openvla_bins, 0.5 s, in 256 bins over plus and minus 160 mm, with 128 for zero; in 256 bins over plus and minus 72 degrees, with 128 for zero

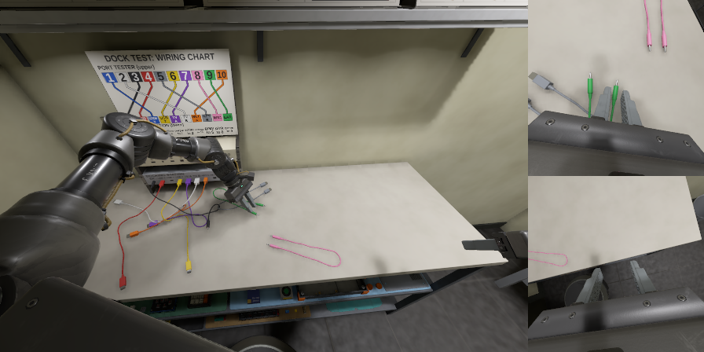R 504 158 433, -2 36 93, 100 -4 4, 50. L -52 127 767, 48 79 38, -48 60 -64, 19. Base. Camera 656, 0 -73 -69

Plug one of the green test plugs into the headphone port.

128 128 128 128 128 128 116 128 140 138 128 126 126 43 128 128 128
